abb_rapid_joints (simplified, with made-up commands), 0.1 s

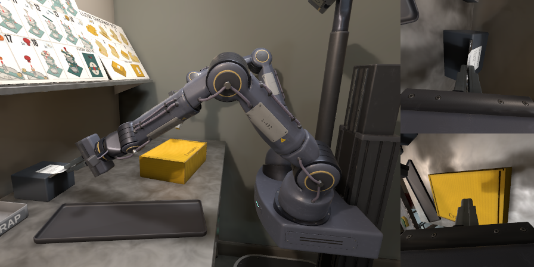R joints 6 19 14 93 7 55 13, 504 -126 151, 20 52 -83, -16 -82 -55, 0. L joints -1 45 -3 80 42 -10 32, 754 224 86, 88 -1 -47, 47 -1 88, 2. Torso joints 354. Base. Camera 290 839 365, 12 -96 -24, -99 -13 3
T_ROB_R: MoveAbsJ [6.5,19.2,13.9,93.1,7.4,55.3,13.2], v10, fine, tool0;
T_ROB_R: g_MoveTo 0.0;
T_ROB_L: MoveAbsJ [-1.1,45.0,-2.8,79.7,41.8,-10.3,31.7], v10, fine, tool0;
T_ROB_L: g_MoveTo 2.4;
Set_torso [354.4];
Set_base [0.0,0.0,0.0];

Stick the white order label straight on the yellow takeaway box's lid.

T_ROB_R: MoveAbsJ [6.5,19.1,13.9,93.2,7.4,55.3,13.2], v10, fine, tool0;
T_ROB_L: MoveAbsJ [-6.4,43.5,-10.1,79.3,47.0,-6.2,30.7], v300, fine, tool0;
T_ROB_L: g_MoveTo 4.1;
Set_base [0.1,-0.1,0.0];
